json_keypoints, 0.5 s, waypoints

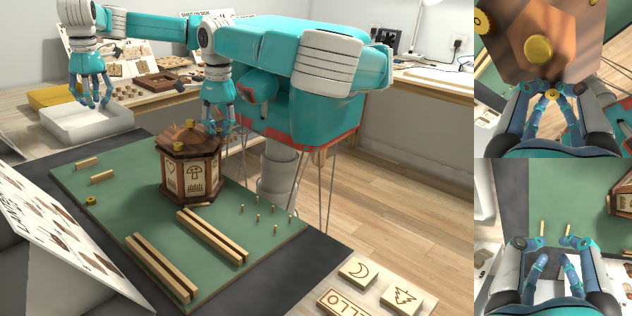R 497 -216 206, -1 0 -100, 60 80 -1, 30, tips 0 -22 123, 21 0 123, 0 22 123, -21 0 123. L 322 61 171, 0 0 -100, 9 -100 0, 16, tips 0 14 123, 15 0 123, 0 -16 123, -14 0 123. Base. Camera 836 662 524, -61 -63 -48, -73 68 2
{"right": {"points": [498.6, -215.7, 325.8, 482.2, -235.9, 206.0, 512.1, -195.7, 205.6], "thumb": [0.0, -21.8, 123.0], "index": [21.5, 0.0, 123.1], "middle": [0.0, 21.7, 123.3], "ring": [-21.2, 0.0, 123.2]}, "left": {"points": [321.7, 60.8, 290.6, 323.2, 43.1, 170.6, 319.8, 78.9, 170.7], "thumb": [0.0, 13.7, 123.3], "index": [15.3, 0.0, 122.8], "middle": [0.0, -15.7, 123.1], "ring": [-14.3, 0.0, 123.0]}, "base": [0.0, 0.0, 0.000]}

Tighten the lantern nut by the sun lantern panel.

{"right": {"points": [498.7, -215.6, 325.6, 482.2, -235.9, 205.8, 512.2, -195.5, 205.4], "thumb": [0.0, -21.5, 123.6], "index": [21.9, 0.0, 123.6], "middle": [0.0, 22.0, 123.6], "ring": [-21.4, 0.0, 123.4]}, "left": {"points": [321.8, 60.9, 290.8, 312.7, 55.9, 170.8, 330.9, 66.7, 170.8], "thumb": [0.0, 7.3, 120.2], "index": [7.4, 0.0, 118.9], "middle": [0.0, -7.2, 119.1], "ring": [-5.7, 0.0, 119.1]}}
